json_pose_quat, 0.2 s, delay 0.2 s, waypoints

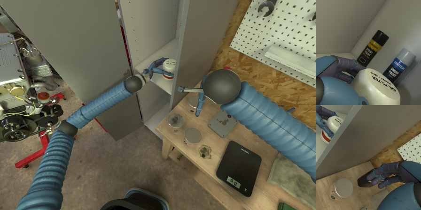R 670 -124 1179, 0 0 -100, 100 0 0, 116, tips 15 -27 139, 23 111 142, 6 111 142, -11 111 137. L 897 59 1078, 42 -90 -14, -91 -42 -4, 87, tips 14 8 144, 23 -94 142, 6 -95 142, -11 -96 138. Camera 309 -63 1677, 48 17 -86, 33 -95 0
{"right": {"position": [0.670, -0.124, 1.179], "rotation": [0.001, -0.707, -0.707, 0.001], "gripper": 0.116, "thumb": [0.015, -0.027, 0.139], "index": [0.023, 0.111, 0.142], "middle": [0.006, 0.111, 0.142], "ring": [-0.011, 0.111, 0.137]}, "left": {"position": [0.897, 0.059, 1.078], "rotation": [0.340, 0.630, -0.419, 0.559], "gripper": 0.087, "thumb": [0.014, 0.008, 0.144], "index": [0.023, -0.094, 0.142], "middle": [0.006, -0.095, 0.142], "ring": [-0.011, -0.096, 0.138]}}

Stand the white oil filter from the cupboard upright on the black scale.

{"right": {"position": [0.669, -0.123, 1.179], "rotation": [0.000, -0.707, -0.707, 0.001]}, "left": {"position": [0.752, 0.090, 1.095], "rotation": [0.337, 0.633, -0.418, 0.558], "gripper": 0.071, "thumb": [0.015, -0.031, 0.148], "index": [0.022, -0.066, 0.139], "middle": [0.006, -0.075, 0.139], "ring": [-0.010, -0.087, 0.138]}}
